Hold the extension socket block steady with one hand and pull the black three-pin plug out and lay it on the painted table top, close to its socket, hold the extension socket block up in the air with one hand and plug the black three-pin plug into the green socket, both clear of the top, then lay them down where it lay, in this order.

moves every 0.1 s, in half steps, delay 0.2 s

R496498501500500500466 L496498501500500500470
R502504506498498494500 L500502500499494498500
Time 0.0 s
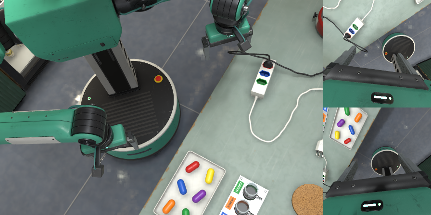C565 R431732323500600501402500478110e339686334 L514732398499600501403499478110e546717475

R510512511497494486500 L504506499499484496500
R522526520495488474500 L509514495499472492500
R535538528491484463500 L514522491500458487500
R542544534489480455500 L517528488498446484500
R543544538490478453500 L521530486498440482500
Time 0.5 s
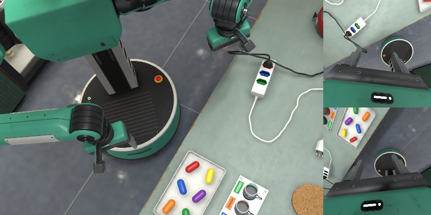C565 R435736326514599498405513472076e336689333 L516735397503600500407503463080e546717475

R546544539489478451500 L523532488496438482500
R547544538489478451500 L523532488496438482500
R548544540491478450500 L521534488498438482500
R549542542491478450500 L521534488498438482500
R552542545489478451500 L520534491498438482500
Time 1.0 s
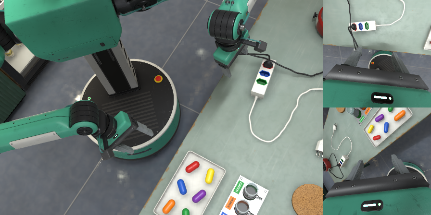C565 R448749336555584496425546452076e326705329 L522744393518598505443515419080e546714474

R555540547489478451500 L521536493496438482500
R557538548489478451500 L523540494496438482500e500468475
R559538547489478451500 L521544495496438482500
R560538549489478451500 L522548496498438484500
R560536551488478449500 L522550496498440484500
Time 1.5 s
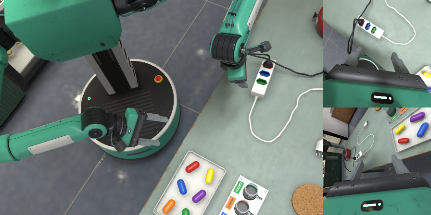C565 R463760348586552504463567435076e324730329 L529755390528594518500519402080e546703469

R561536553488478449500 L520552497496440482500
R562536555489480451500 L521556499496438482500
R561534553490480453500 L522558501498438482500e497486450
R558534550490480455500 L522560501498438482500
R546528539493484462500 L519558500497440484500
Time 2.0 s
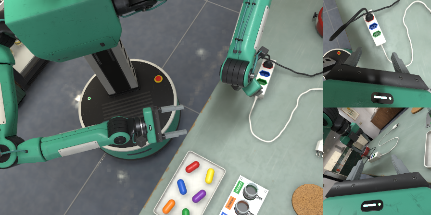C565 R480770361598510519508566425076e333755336 L535770390528590534557513419080e545695458

R528520532494488472500 L517552500497446484500
R513508519497492484500 L513540500497458486500
R503502509 L506526500497470491500
R499498503499500498500 L503512501499482496500
L501504502
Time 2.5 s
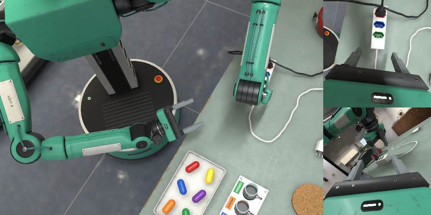C565 R489775369594486531533557425076e347760340 L540784389522587545589501454080e544693447

hold
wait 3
L497496503
R496496501 L495494504
hold
R497496503
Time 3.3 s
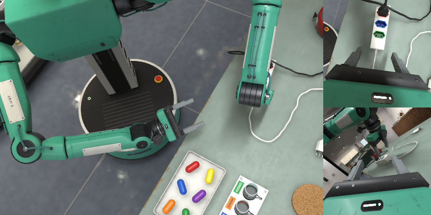C565 R489775369594486531533557425076e348760340 L541785389520587546591500459080e544694445

hold
hold
L503512509
L507528519
L512542528
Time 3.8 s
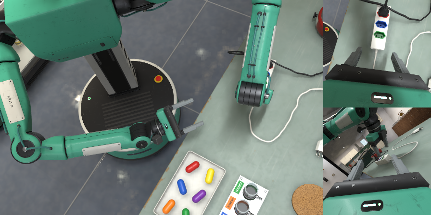C565 R489775370594486531533557425076e347760340 L541785390520587546591500459080e544694446

L512548530
L512548528499500498500
L511542524
L507536521
L506528517
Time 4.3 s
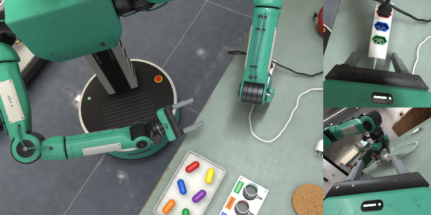C565 R489775370594486531533557425076e347760340 L544798396521586546591500459080e545698448

L502514512
hold
hold
L498496501500500500460
L498498501500500500460
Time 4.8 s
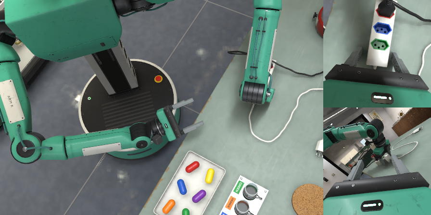C565 R489775370594486531533557425076e347760340 L545803399521587546591500459080e546700449

L498498501500500500460
L498496501500500500460
L499496503500500500490
L499496503500500500490
L496496501500500500490
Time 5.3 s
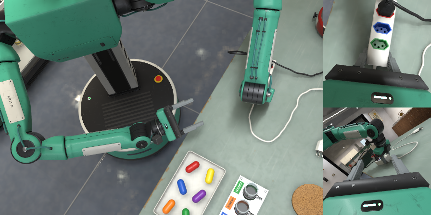C565 R489775370594486531533557425076e347760340 L545803399521587546591500459048e546700449

hold
hold
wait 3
L499478503e501506510
L496458501499500503500
L490434495495502510500
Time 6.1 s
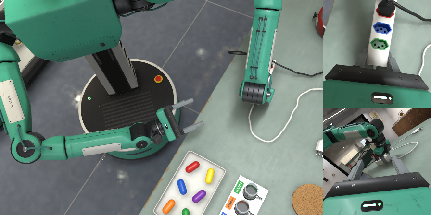C565 R489775370594486531533557425076e347760340 L545803399520587546591500459048e546700449

L479414488492504520500
L469412479487504530500
L460424472484506538500
L454440465483506542500
L448452461483506542500
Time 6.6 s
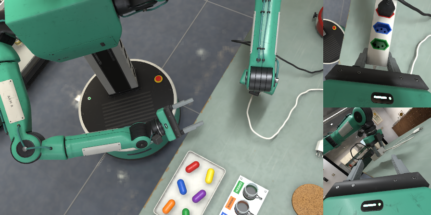C565 R489775370594486531533557425076e347760340 L541784395505593537589513456048e547704462

L447462459481506543500
L447466459481506543500
L446470460480506545500
L445470458480506545500
L445470458481506543500
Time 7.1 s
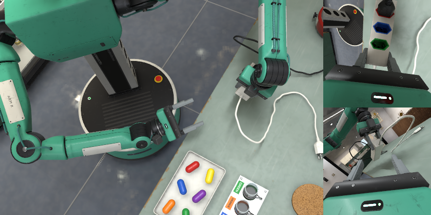C565 R489775370594486531533557425076e347760340 L527773384469593521576537447048e546705464

L447470459481506543500
L446470460482508545500
L447468459480506545500
L448468461481506543500e500498464
L451468464482506540500e500502464
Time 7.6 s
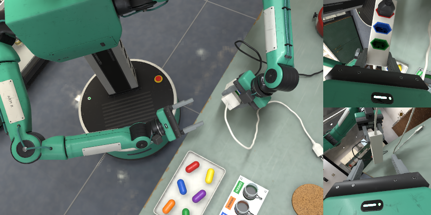C565 R489775370594486531533557425076e347760340 L514766372435575509553553434048e546702459

L460474470484504533500
L470482481490502525500
L484490491496502512500
L493494498
L496496501500500500500
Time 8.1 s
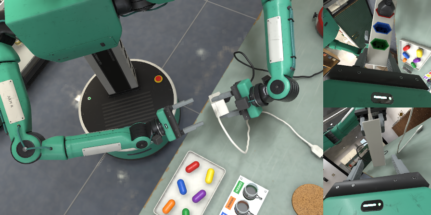C565 R489775369594486531533557425076e347760340 L504760364415553502533557425048e546703452

hold
hold
hold
hold
R512494504
R527492510
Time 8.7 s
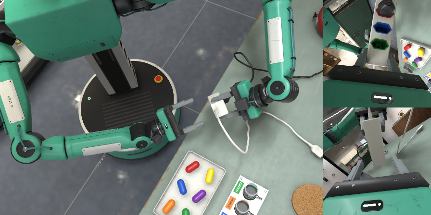C565 R489775370594486531533557425076e347760340 L504760364415553502533557425048e546703452

R546490516501500497500
R557488518 L499496503
R562486521
R560486521
R561488523
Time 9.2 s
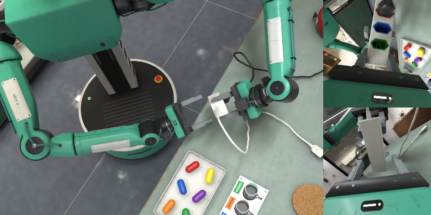C565 R498774372594485531534557425076e357760343 L504760364415553503533557425048e546703452

R561488523
R553488519
R542490517
R529492511
R518492509
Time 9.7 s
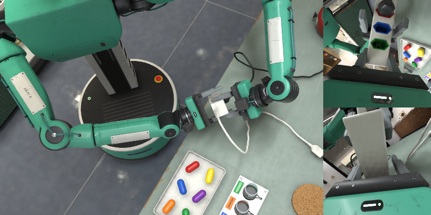C565 R515771377594485531534557425076e373757350 L504760364415553503533557425048e546702452

R508494504
hold
hold
R497498503500500500460
R497498503500500500460
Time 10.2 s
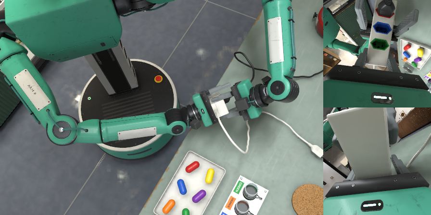C565 R520770379594485530533557425076e378756353 L504760364415553503533557425048e546702452

R499498503499500498460
R499496503499500498460
R497496503500500500490
R497496503500500500490
R499498503500500500490
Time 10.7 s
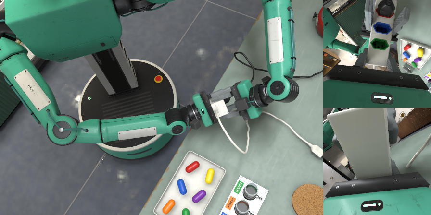C565 R520770379594484530534557425048e378757353 L504760364416554503533556424048e546702452

hold
hold
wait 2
L496498501499500503518
hold
hold
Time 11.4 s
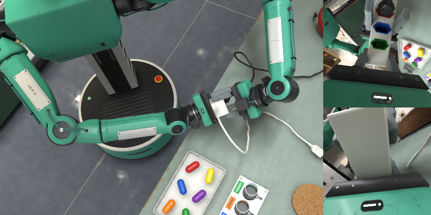C565 R520770379594485530533557425048e378757353 L504760364415553503533557425048e546702452

hold
L505492502
L520482502
L541468503499500498500
L563456503497500497500
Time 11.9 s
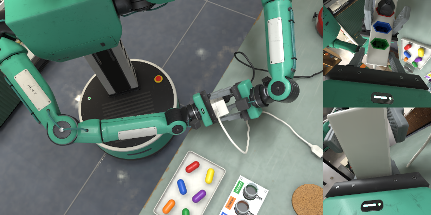C565 R520770379594485530533557425048e378757353 L504759364415552503532557424066e546703452

R496496501504498501500 L562458514485504488479
R496494501514498504500 L545468531469508477500
R497492503529496509500 L522478545457512468500
R496490506541494513500 L505488549451512464500
R495492504550492516500 L495494546451512462500
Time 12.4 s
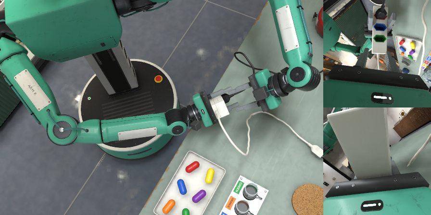C565 R520770379594484530533561428048e378756353 L518751367420560498535544418045e547704459

R496494501553490517500 L494500544451512464500
R496492501555490517500 L493502541449510465500e474604577
R496490501555492517500 L490508537449508465500e465602576
R497490503553492517500 L489512534448506465500
R497490503553490517500 L487516530448504467500
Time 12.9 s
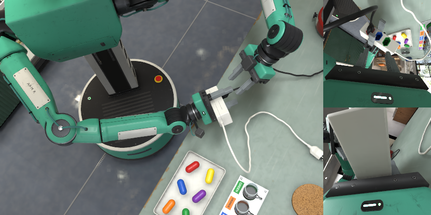C565 R520769379594484530526590466048e379752351 L519750378442577473532491406045e543729483

R497490503553490517500 L484522527447504470500
R497492503555492517500 L481528524447502470500
R495492504553492517500 L482526521447502470500
R495492504553490517500 L481524519448502472500
R496492501545492514500 L483522517456500477500e396586543
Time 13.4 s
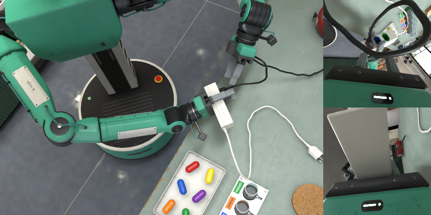C565 R520767379594484530511598517048e380747349 L516755386464569438518439422045e526760502

R497494503533494510500 L488516513469500485500e420558530
R497496503519496506500 L493508509482500491500
hold
R498496501503500501500
hold
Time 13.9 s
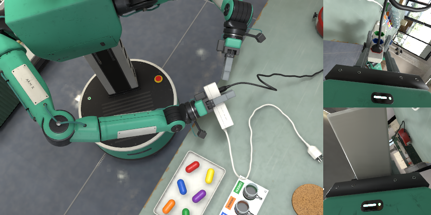C565 R519766380594484531498586551048e381743349 L512761390475550417503415448045e502780511

hold
hold
hold
hold
hold
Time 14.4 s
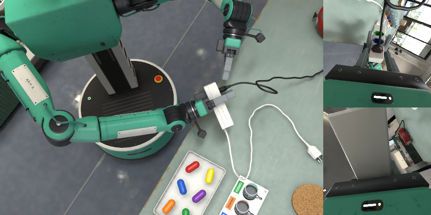C565 R519766380594485530497585552048e381743349 L512761390475549417503414448045e502780512

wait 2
L494502494499492496500
L492508484499484492500
L491512475500482489500
L492514471501484491500
L492514471498490494500
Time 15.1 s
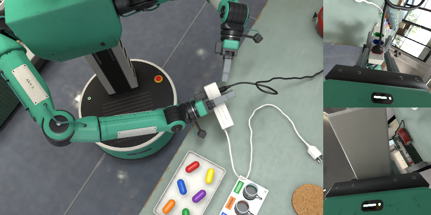C565 R519766380594485530497586552048e381743349 L512762388481550415504414449045e501781512

L494510477
L496504489500498500500
hold
L496498501
L496498501500500500460
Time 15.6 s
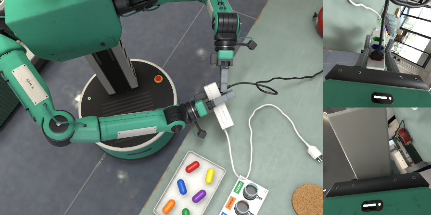C565 R520766380594485530497586552048e381743349 L511765381490550414504414449045e503782509

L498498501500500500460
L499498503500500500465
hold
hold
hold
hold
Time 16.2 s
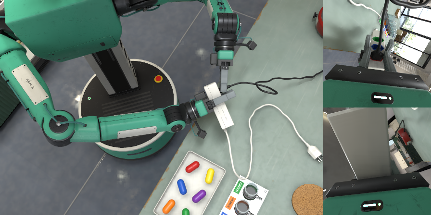C565 R520766380594485530497586552048e381743349 L511765381490550414505414449034e503782508

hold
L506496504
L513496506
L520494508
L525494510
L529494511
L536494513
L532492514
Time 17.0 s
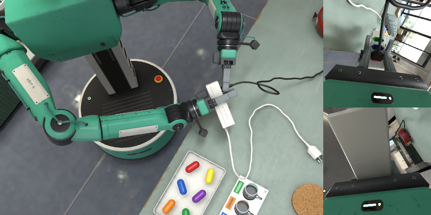C565 R521765381594485530497586552048e382743350 L513765382488550414505414449034e503781509

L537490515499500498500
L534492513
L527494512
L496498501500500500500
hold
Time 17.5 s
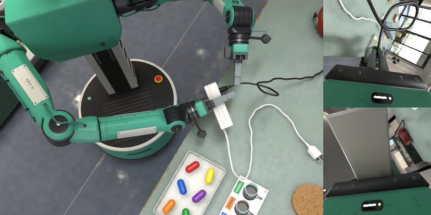C565 R520766380594485530497586552048e381743349 L523764385490550414504414449005e503780510

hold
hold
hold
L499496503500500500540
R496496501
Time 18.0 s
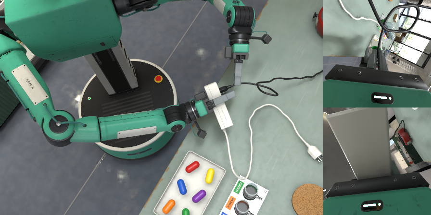C565 R520766380594485530497586552048e381743349 L523764385490550414504414449005e503780510

hold
hold
hold
L491500499499498498500
L480500497501494496500
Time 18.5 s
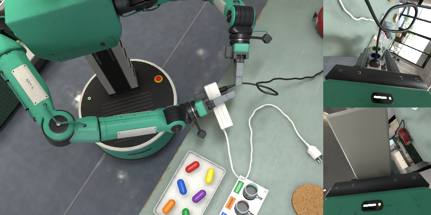C565 R519766380594485530497586552048e381743349 L523763385490550414504414449045e504780510

L469500496500492494500
L462502494500490494500
L463502492501492496500
L469504490501494497500
L477504489501496497500
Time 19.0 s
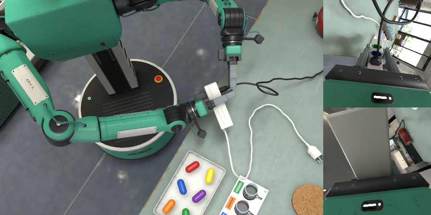C565 R519766380594485530497586552048e381743349 L517764384496551414504414449045e502781510

L481504490
L487502494
hold
hold
L498498501500500500460
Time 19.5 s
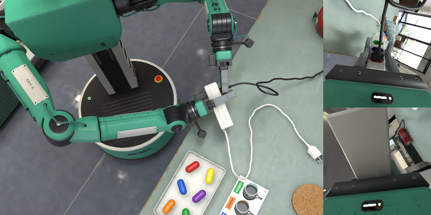C565 R520766380594485530497586552048e381743349 L512766381500552414504414449045e502783508

L498498501500500500460
L498498501500500500461
hold
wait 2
L506496504
L513496506
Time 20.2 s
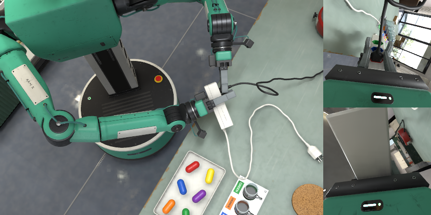C565 R520766380594485530497586552048e381743349 L512766381500551414504414449034e502783508

L520496508
L525496510
L530494513
L536494513
L544492516
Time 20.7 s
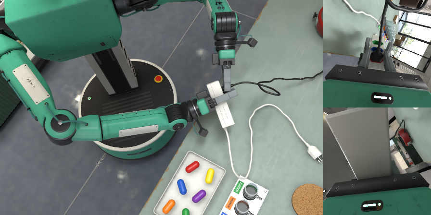C565 R521765381594485530497586552048e382743350 L514765382497551414504414449034e502782508

L545492518
L537490515
L529492511
L515494505
hold
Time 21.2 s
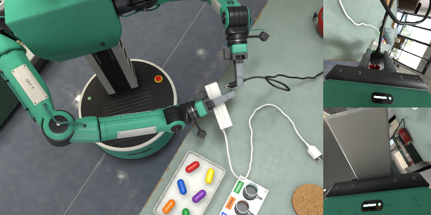C565 R519766380594485530497585552048e381743349 L525764386500552414504414448034e503781510

hold
hold
L504508505509500501500e518480502
L512522509521500505500
L519536512537500508500
